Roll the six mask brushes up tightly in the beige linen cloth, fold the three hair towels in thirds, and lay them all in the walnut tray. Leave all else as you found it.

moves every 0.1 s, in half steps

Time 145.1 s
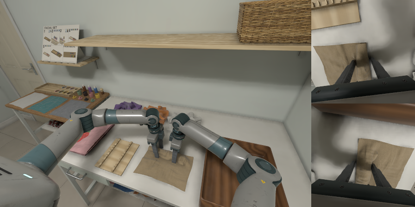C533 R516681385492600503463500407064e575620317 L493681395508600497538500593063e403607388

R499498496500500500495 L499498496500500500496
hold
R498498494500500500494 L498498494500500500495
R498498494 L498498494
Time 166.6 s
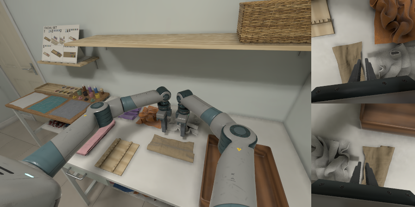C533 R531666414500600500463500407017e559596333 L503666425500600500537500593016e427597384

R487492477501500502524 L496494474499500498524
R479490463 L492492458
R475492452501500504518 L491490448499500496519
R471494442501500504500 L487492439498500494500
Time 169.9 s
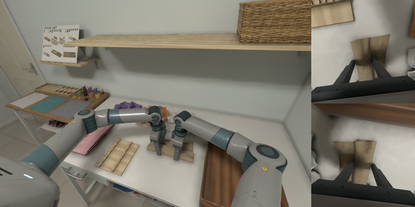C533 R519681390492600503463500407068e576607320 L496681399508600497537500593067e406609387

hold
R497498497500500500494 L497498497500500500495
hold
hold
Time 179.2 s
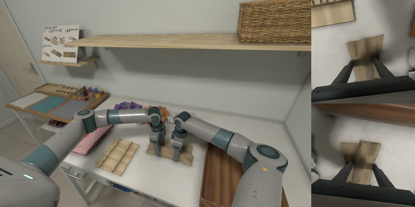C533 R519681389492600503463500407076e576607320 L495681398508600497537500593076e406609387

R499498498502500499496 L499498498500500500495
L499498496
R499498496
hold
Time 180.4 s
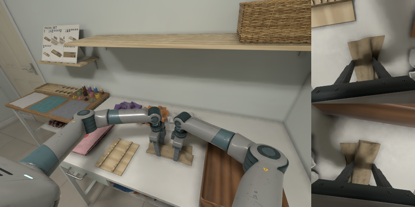C533 R519681389492600504463500407066e577607319 L495681398508600497537500593066e406609387

L499498496
hold
hold
R497502497498500501493 L499502498500500500493
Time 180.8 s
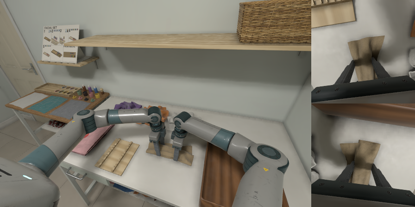C533 R518681388492600504463501407063e577606319 L495681398508600497537500593064e406609387

L499502496
L499504496500500500493
hold
R497504497500500500500
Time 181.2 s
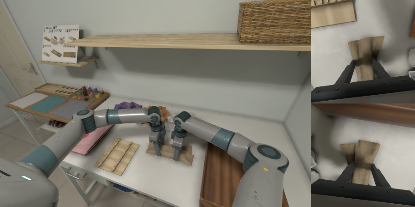C533 R518681388492600504463500407062e576606319 L495680398508600497537500593062e405609387

hold
R499504496500500500504
hold
R499506496
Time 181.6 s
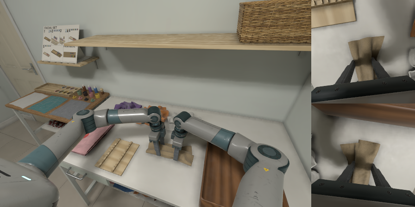C533 R518680388492600504463501407061e577606319 L495680398508600497537500593062e405609387

hold
R496506495
L499506496
hold
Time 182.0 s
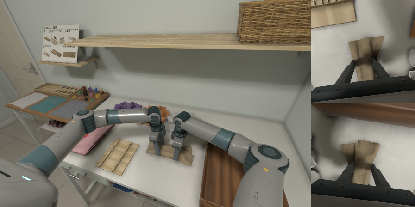C533 R518680388492600504462501407061e577606319 L495680397508600497537500593062e405609387

L498506494
hold
R496508495
L499508496
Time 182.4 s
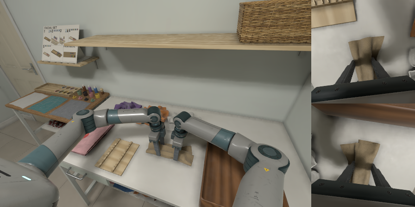C533 R518680388492600504463501407061e577606319 L495680397508600497537499593062e405609387

hold
hold
hold
hold
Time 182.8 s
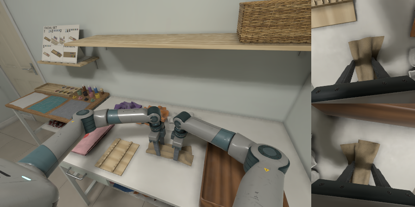C533 R518680388492600504462501407061e577606319 L495680397508600497537499593062e405609387

hold
hold
hold
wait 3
R498508494498500501504
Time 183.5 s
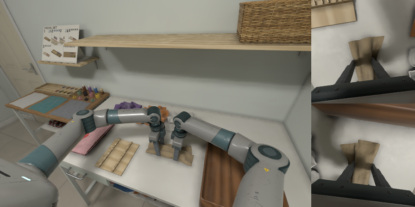C533 R518680388492600504462501407061e577606319 L495680397508600497537499593062e405609387

hold
hold
hold
hold
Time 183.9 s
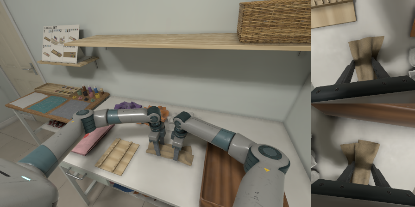C533 R518680388492600505462501407060e577606319 L495680397508600497537499593062e405609387

hold
hold
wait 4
R499508496497500499509 L499510496500500500509
hold
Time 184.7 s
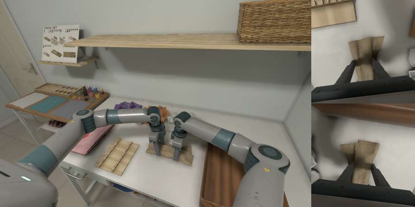C533 R518681388492600504462501407061e577606319 L495681397509600497537499593063e405609387

hold
R497504497
R497500497500500500497 L499500498500500500497
hold
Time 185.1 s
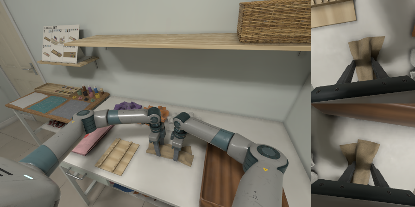C533 R518681388492600503462500407056e576607319 L495681397508600497538500593058e405609387

R499500498500500500497
L499500498500500500497
R500500500500500500497
L499500498500500500497
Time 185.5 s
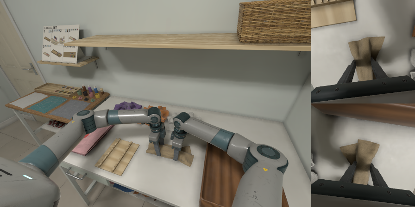C533 R518682388492600503462500407051e576607319 L495681397508600497538500593055e405609387

hold
hold
hold
R499498498500500500497 L499500498502500499497
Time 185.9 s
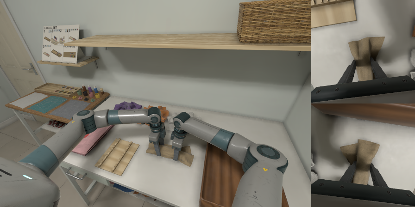C533 R518681388492600503462500407050e576607319 L495681397508600496538500593051e405609387

hold
R499500498500500500497 L500500500500500500497
hold
R499500498500500500497 L500500500500500500497
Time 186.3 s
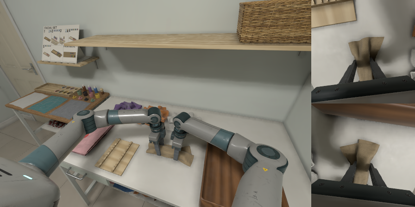C533 R518682388492600503462500407044e576607319 L495681397508600496537500593046e405609387

hold
R499498498500500500497 L499500498502500499497
hold
R499498498502500499497 L499500498500500500497
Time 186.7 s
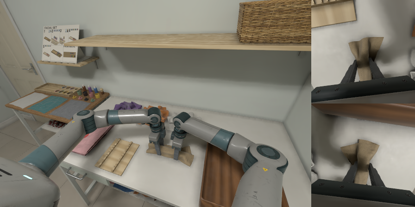C533 R518682388492600503462500407039e576607319 L495681397508600497538500593041e405609387

hold
R499500498500500500497 L499500498500500500497
hold
R499500498500500500497
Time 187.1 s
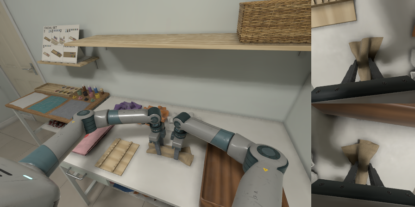C533 R518682388492600503462500407037e576607319 L495681397508600497537500593040e405609387

hold
hold
hold
hold
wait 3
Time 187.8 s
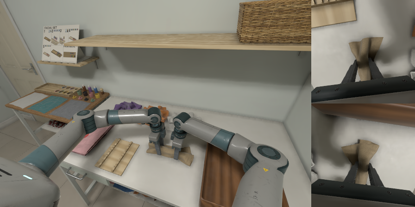C533 R518681388492600503462500407037e577607319 L495681397508600497537500593040e405609387

hold
hold
hold
hold
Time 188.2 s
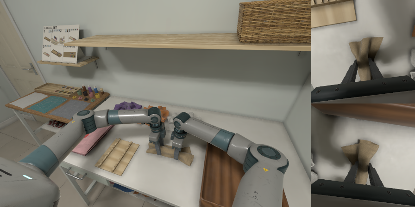C533 R518681388492600503462500407037e577607319 L495681397508600497537500593040e405609387

hold
hold
hold
hold
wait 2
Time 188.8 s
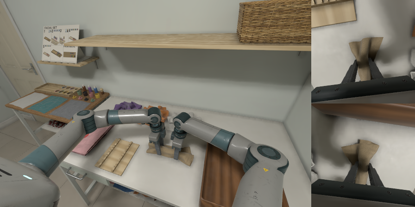C533 R518681388492600503462500407037e577607319 L495681397508600497537500593040e405609387

hold
hold
hold
hold
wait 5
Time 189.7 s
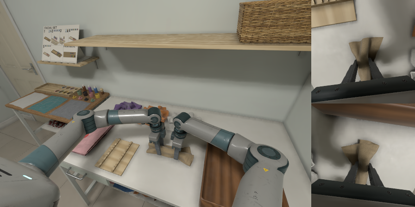C533 R518681388492600503462500407036e577607319 L495681397508600497537500593040e405609387

hold
hold
hold
hold
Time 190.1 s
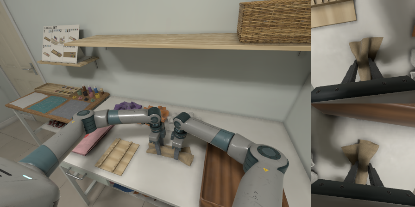C533 R518681388492600503462500407036e577607319 L495681397508600497537500593040e405609387

R500500500500500500495 L499500498500500500495
hold
hold
L500500500500500500505
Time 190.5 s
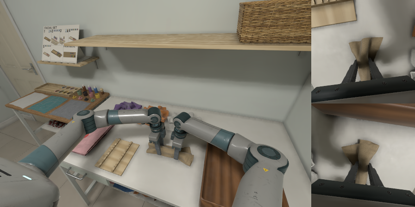C533 R518681388492600503462500407036e577607319 L495681397508600497537500593039e405609387

hold
R499500498500500500505
hold
hold
L497500499502500499500
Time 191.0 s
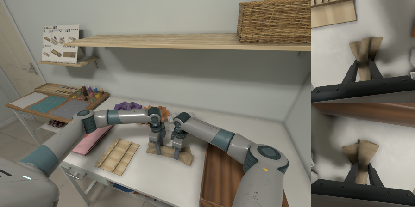C533 R518681388492600503462500407036e577607319 L495681397508600496537501593038e405609387

hold
R499502498 L497502499
hold
R499504498 L499504498
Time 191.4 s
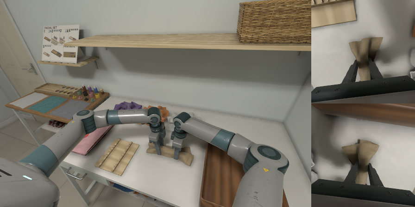C533 R518681388492600503462500407036e577607319 L495681397508600497537500593038e405609387

R500506500 L499506498
hold
hold
hold
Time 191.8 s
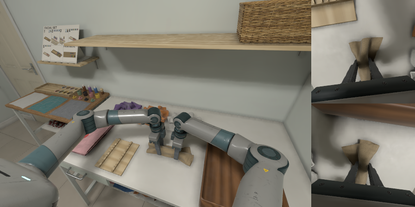C533 R518681388492600503463500407036e577607319 L495681397508600497537500593038e405609387

hold
hold
hold
hold
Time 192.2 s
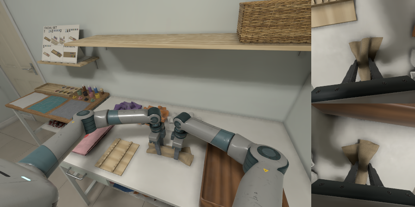C533 R518682388492600503463500407036e577607319 L495681397508600497537500593038e405609387

hold
hold
hold
L500506500500500500505
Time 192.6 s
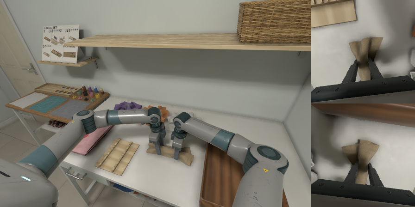C533 R518682388492600503463500407036e577607319 L495681397508600497537500593038e405609387

L500504500
R499500498 L500500500
R499496498 L499496498
R499492498 L499494498
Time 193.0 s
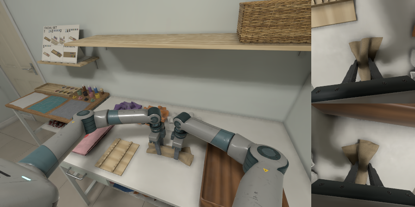C533 R518681388492600503462500407036e577607319 L495681397508600497537500593038e405609387

R499490498 L497490499
L497492499500500500505
R499494498500500500505 L497494499500500500505
R499498498500500500505 L499500498500500500505
